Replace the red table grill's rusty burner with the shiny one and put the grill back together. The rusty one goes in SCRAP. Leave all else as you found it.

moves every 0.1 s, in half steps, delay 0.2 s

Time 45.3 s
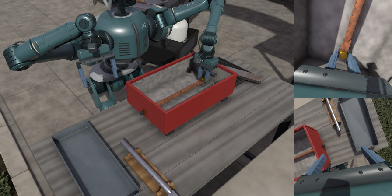C539 R456638443515595473412500453110e380617454 L568681510500600500443500582036e589606579

L500502500499610502500
L500500500500610500500
L500500500498610499500
L499500502499610502500e503510503
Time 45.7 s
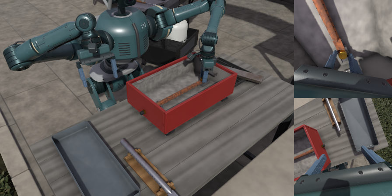C539 R456638443515595473412500453110e380616454 L569681510500600500508500600036e590609579

L500500500499608502500
L500500500500608500500
L500500500500610500500e504510501
L500500500498610499500
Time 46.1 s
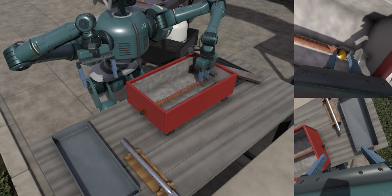C539 R455638443515595473412500453110e380617454 L569681510500600500584500554036e591612580

L500500500498610501500
L500500500499608502500e502506501
L500500500500608500500
L498500499500610500500
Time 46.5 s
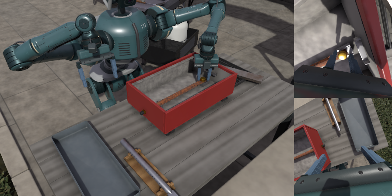C539 R456638443515595473412500453110e380617454 L569681510500600500597500475036e592615580

L500502500500610500500
L500500500500610500500e502506501
L500500500499610502500
L500500500499608502500
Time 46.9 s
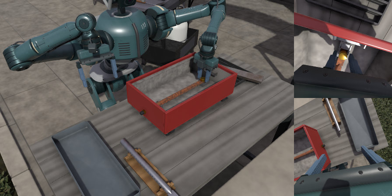C539 R456638443515595473412500453110e380617454 L569681510500600500557500418036e592617580

L500500500500608500500e502506501
L500500500500610500500
L500500500500610500500
L500500500499608502500e502508501
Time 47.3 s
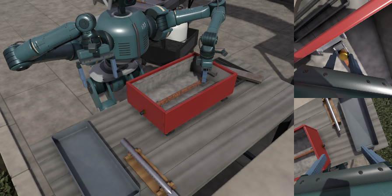C539 R456638443515595473412500453110e380617454 L568681510500600500469500405036e593618580

L500500500499610502500
L500500500500610500500
L500500500500602500500e501504498
L500500500500564500500
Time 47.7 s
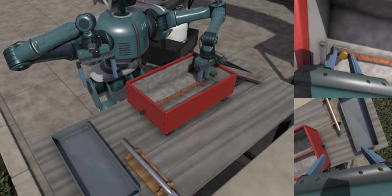C539 R456638443515595473412500453110e380616454 L569681510500600500409500458036e593621580

hold
hold
hold
L500500500500486500464
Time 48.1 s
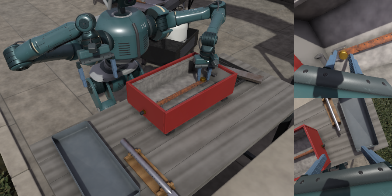C539 R456638443515595473412500453110e380617454 L569681510500600500400500495036e593621580

L500500500500468500500
L500500500500436500500
L502500501500408500500e498490501
L502500501500394500500
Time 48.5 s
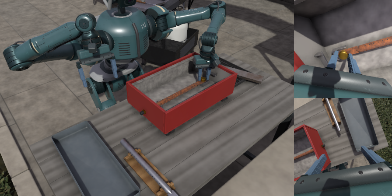C539 R456638443515595473412500453110e380617454 L568681510500600500401500484026e593621580

L502500501501388498500
L504500501501388498500
L504500501502390499500e497488497
L504500501502392499500
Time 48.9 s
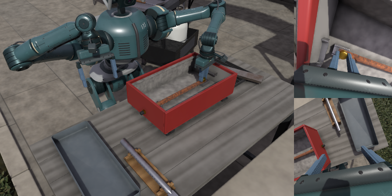C539 R455638443515595473412500453110e380617454 L568681510500600500438499421024e593619581

L504500501502390499500
L504500501502388499500e497488497
L505500504502388499500
L505500504502388499500
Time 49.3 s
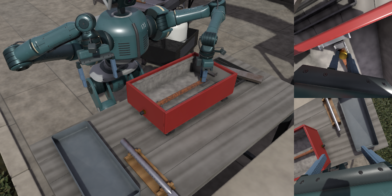C539 R455638443515595473412500453110e380616454 L568681509499600499524500403024e592617580

L505500504502390499500e496488499
L503500503502390499500
L503500503504390499500
L503500505504390499500e496486499
